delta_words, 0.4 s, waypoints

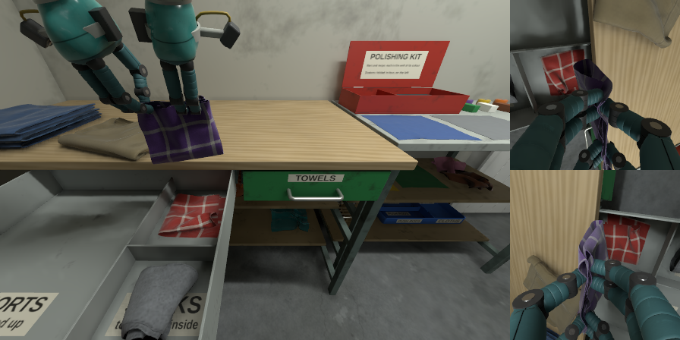R -117 83 337, -12 92 36, 15 38 -91, 0, tips 0 -17 144, 12 1 145, -12 0 146. L -205 82 336, 11 92 38, 12 -39 91, 0, tips 0 13 145, 12 1 146, -12 0 147. Base. Head 0 33. Camera 1056, 0 54 84, 100 0 0

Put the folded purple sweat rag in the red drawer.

R left 6 down 153 away 25 tipaway 6t500519491i500488493m500485492 L left 6 down 154 away 25 tipaway 6t500480490i500515491m500516491 B500500500
